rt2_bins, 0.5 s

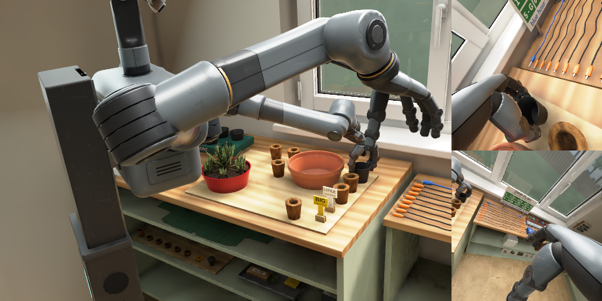R 382 -449 1204, 0 0 -100, 100 0 0, 96, tips 17 -13 122, 29 106 123, 6 107 125, -18 107 121. L 731 25 858, -12 11 -99, -99 4 12, 55, tips 17 -10 124, 27 -83 125, 6 -80 125, -13 -40 67. Base. Camera -189 -998 1520, 37 84 -39, 89 -44 -10

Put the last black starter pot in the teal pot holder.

0 128 128 128 128 128 128 0 128 128 128 128 128 128 128 128 128 128 128 128 128 128 161 128 128 128 153 128 125 128 128 130 127 128 130 127 128 128 128 128 128 128
